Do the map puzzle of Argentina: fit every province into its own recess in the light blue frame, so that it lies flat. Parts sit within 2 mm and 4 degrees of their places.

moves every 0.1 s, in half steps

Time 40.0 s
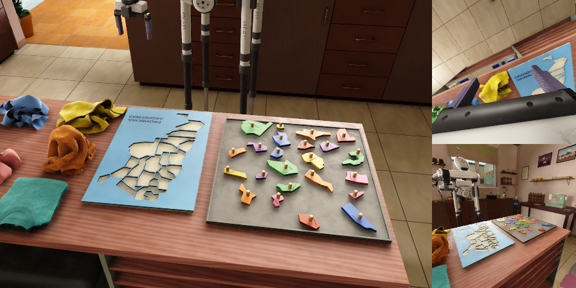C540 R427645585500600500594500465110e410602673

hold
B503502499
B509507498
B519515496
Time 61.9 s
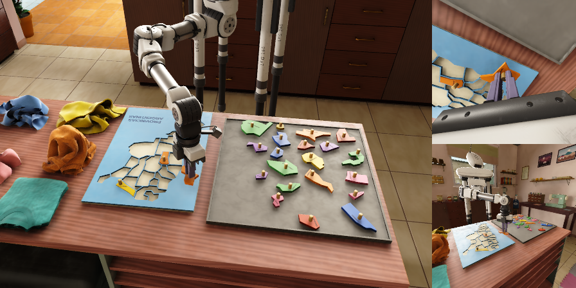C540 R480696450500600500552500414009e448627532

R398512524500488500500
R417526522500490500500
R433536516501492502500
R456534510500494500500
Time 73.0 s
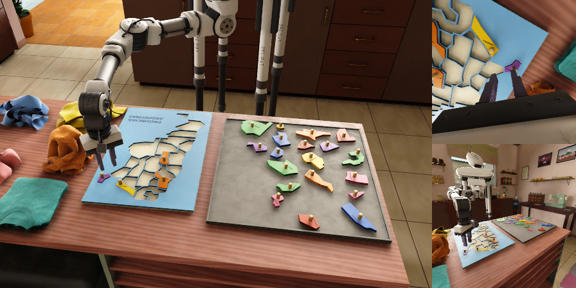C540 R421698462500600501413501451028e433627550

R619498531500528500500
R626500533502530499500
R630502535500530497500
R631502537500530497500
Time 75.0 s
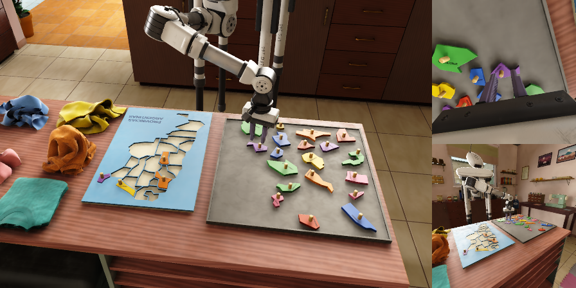C540 R540699494499600501410499544028e462610526

R513506503
R504502502
hold
R500500500
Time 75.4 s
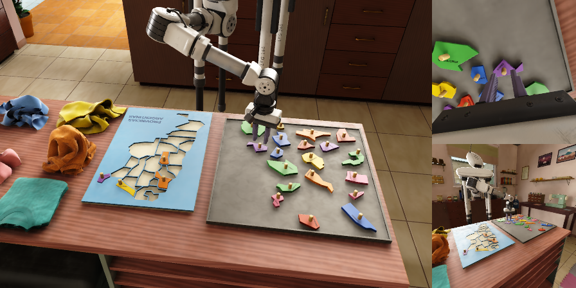C540 R542700494500600501411499545028e463610525

R500502500
R500512500
R500524500
R500528500
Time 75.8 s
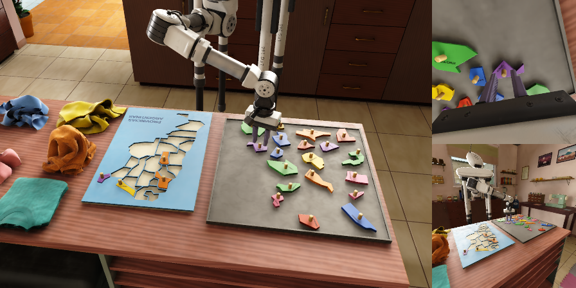C540 R542703494500600501411499545028e463612525

R499524498497500500472
R500516500
R500508500500500500500
R500504500
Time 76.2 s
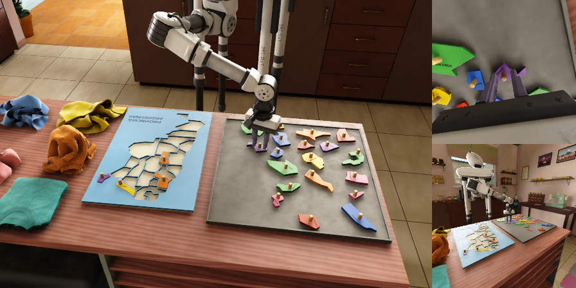C540 R542706494500600500411500545028e464613524

hold
hold
hold
hold
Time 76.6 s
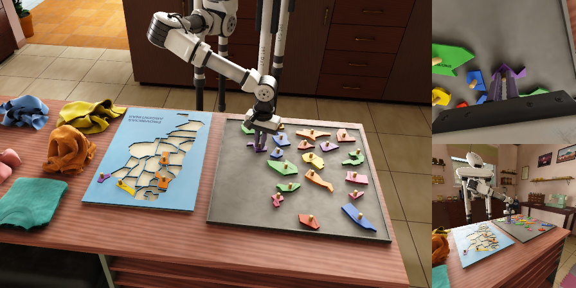C540 R542706494500600500411499545009e464614524

hold
hold
R495478497500496500500
R485456494500488500500
R464448488500472500500
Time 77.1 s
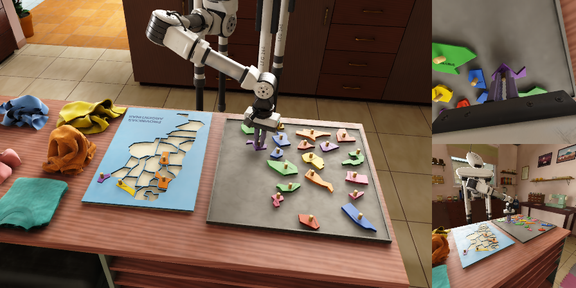C540 R540702493500600500409500542009e462611525

R443456482500458500500
R423474470500442500500
R409488466500430500500
R400498464500422500500
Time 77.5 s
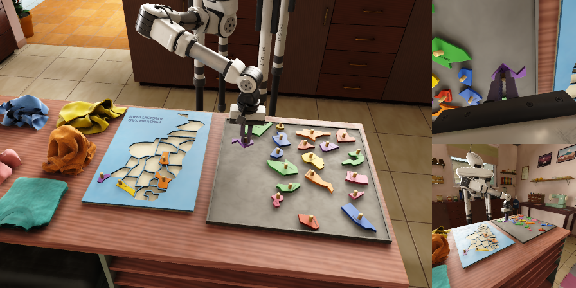C540 R526696488500600501400500504009e452610533

R398500462498420501500
R400500464498420501500
R400500464498422501500
R400500464500422500500
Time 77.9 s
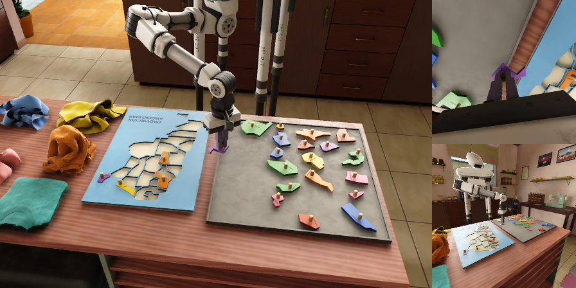C540 R508696482500600500410500457009e442614542

R400500464500422500500
R400500464500420500500
R400500464498420501500
R400500464498420501500
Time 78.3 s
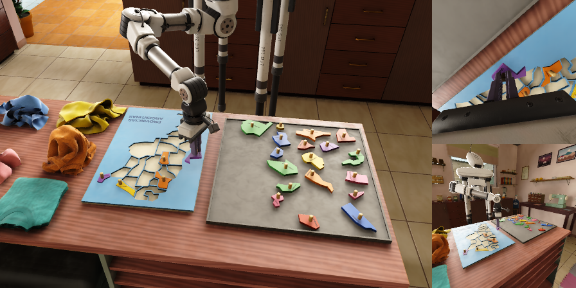C540 R484696474501600500452500412009e436619548

R400500464500422503500
R398500462500422503500
R400500464498420501500
R400500464500420500500
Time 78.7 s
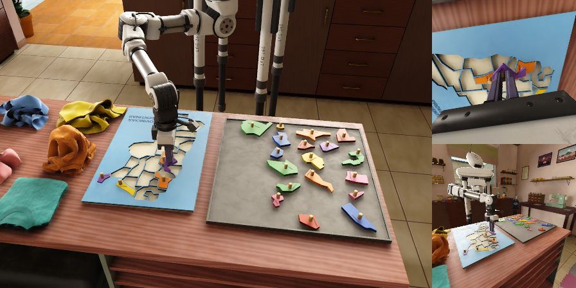C540 R463696466500600500506500400009e433623550

R400500464500422500500
R407506466498426501500
R415514469498432501500
R431528474500444503500
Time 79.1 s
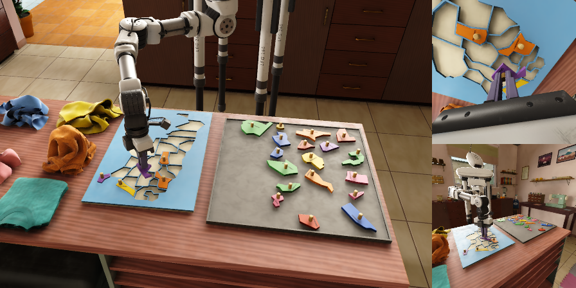C540 R444697460501600500554500416009e434628549

R447536479500456503500
R463536487501470502500
R478524492500482500500
R492512496
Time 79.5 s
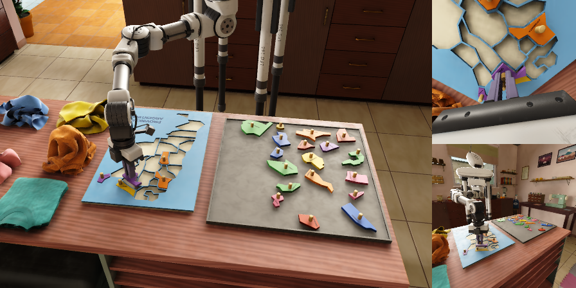C540 R436704456500600501572500431009e436633546

hold
hold
hold
R500504500
R500508500
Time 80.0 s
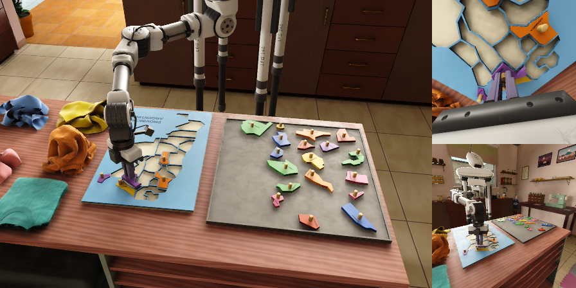C540 R435704456500600500573500432009e435633546

R500510500
R500510500
hold
hold
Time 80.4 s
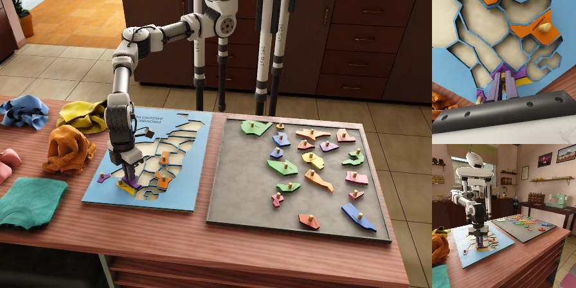C540 R435706456500600500573500432009e436634546

hold
R500504500
R500506500500500500519
R500506500
hold
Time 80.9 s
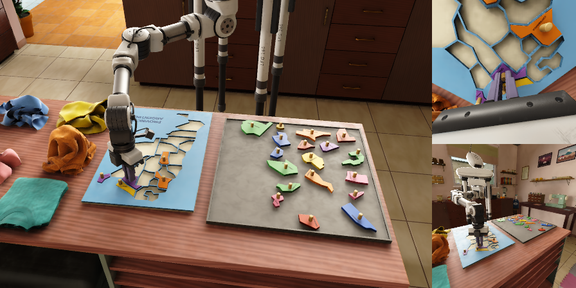C540 R435707456500600500573500432009e436635546

hold
hold
hold
hold
hold
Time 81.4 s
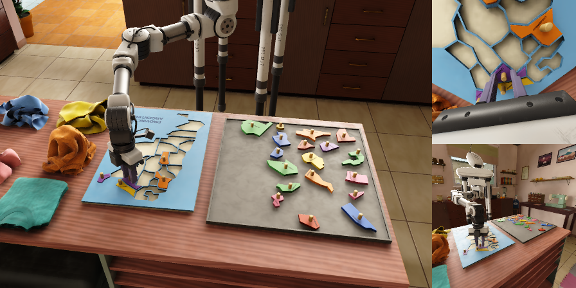C540 R435707456500600500573500432028e436635546

R511478507500502500500
R525458518500506500500
R548450533500512500500
R569460546500520500500
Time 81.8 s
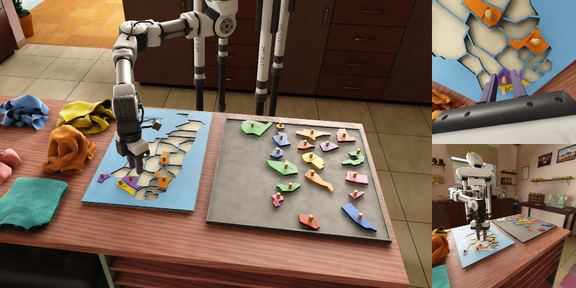C540 R442700461500600500569500427028e433630549

R590478558500524500500
R600492568502526499500
R605498571502528499500
R605500571502530499500
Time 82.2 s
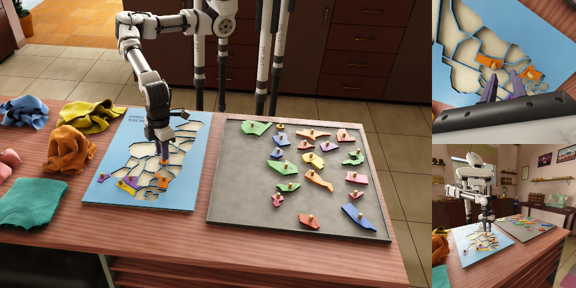C540 R462698474499600500554500416028e430625556

R607500570502530499500
R607502573500528497500
R607502573500528497500
R605500571500528500500
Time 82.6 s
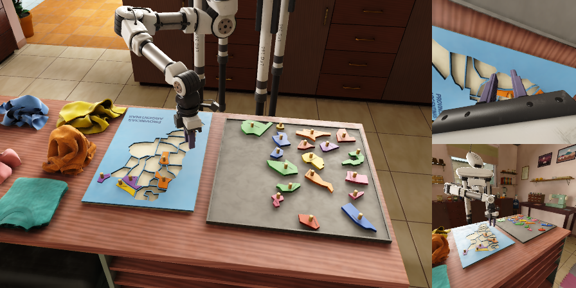C540 R481698487500600500538500407028e429621559

R607500570500528500500
R605500571502528499500
R604500570502530499500
R604500570502530499500
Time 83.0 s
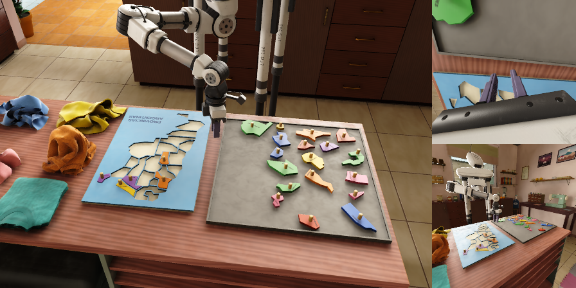C540 R503698501499600500518500402028e433618553

R607500570502528499500
R604500570502528499500
R596500566500526500500
R587502558500524500500
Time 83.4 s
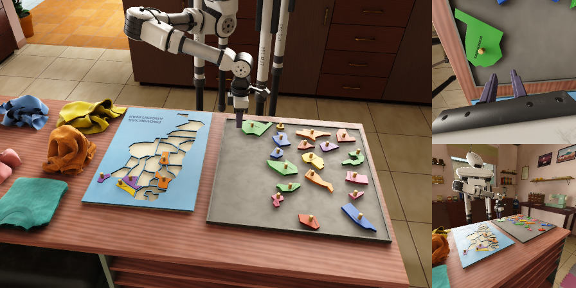C540 R526698517499600500497500400028e441616542

R572506549502520499500
R557512538502516499500e540512457
R537512526502512499500e525516471
R523510515
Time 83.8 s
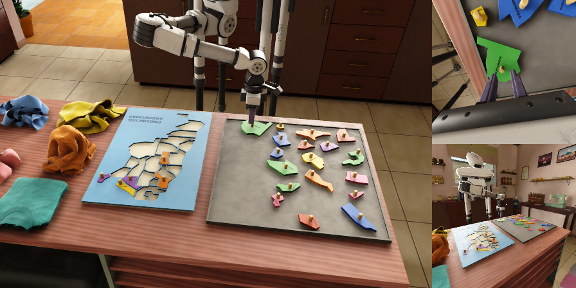C540 R536699523499600500487500401028e450617533

R511506507500504500500
hold
hold
hold
R500514500
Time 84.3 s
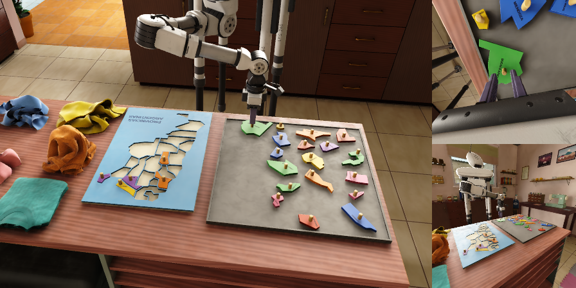C540 R538700524499600500486500401028e451618531

R500526500
R500528500499500498500
R500522500499500498472
R500516500
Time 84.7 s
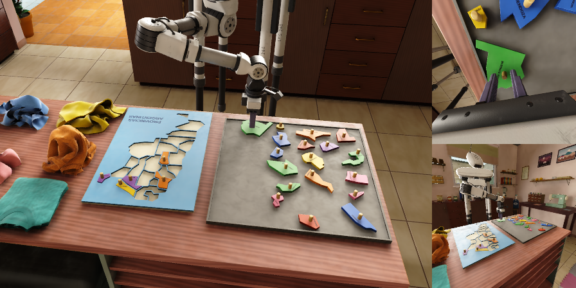C540 R538705524500600500486500401028e451621531

hold
R499504498
hold
hold
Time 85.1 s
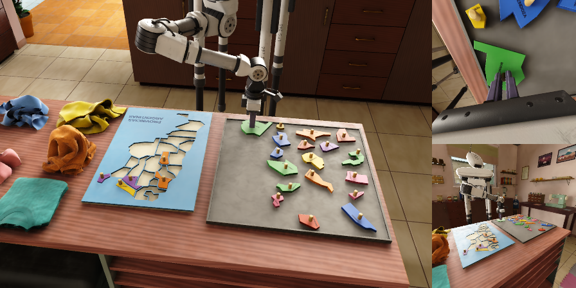C540 R538706524500600500485500401009e452621530

hold
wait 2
R493478498
R483456496500498500500
R460450489500494500500
